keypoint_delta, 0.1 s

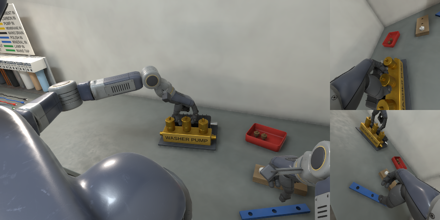R 248 499 374, 0 100 0, 0 0 100, 28, tips 15 26 125, 24 68 126, 7 69 126, -10 41 66, -22 39 59. L 32 487 716, 0 100 0, -97 0 -24, 31, tips 14 -25 124, 24 -71 125, 6 -70 125, -10 -41 57, -22 -41 52. Base. Camera 594, -6 51 86, 99 11 0

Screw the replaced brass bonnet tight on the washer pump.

R500500500t500500500i500500500m500500500r500500500l500500500 L500500499513499517485499485t501485497i499508498m500507498r500500500l500500500 B500500500
